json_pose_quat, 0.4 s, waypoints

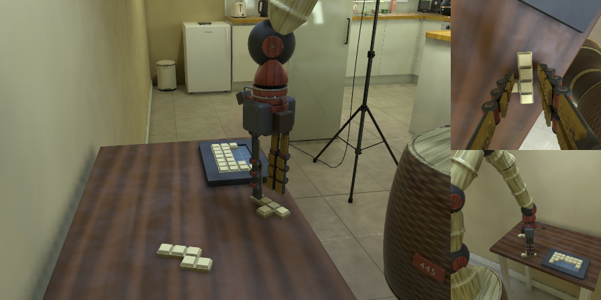R 394 -249 47, 0 0 -100, -100 -7 0, 36. Camera 825 298 414, -48 -79 -39, -85 52 -1
{"arm": {"position": [0.394, -0.249, 0.047], "rotation": [0.001, -0.733, 0.681, 0.001], "gripper": 0.036}}

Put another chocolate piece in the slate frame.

{"arm": {"position": [0.395, -0.250, 0.025], "rotation": [0.001, -0.733, 0.681, 0.002]}}
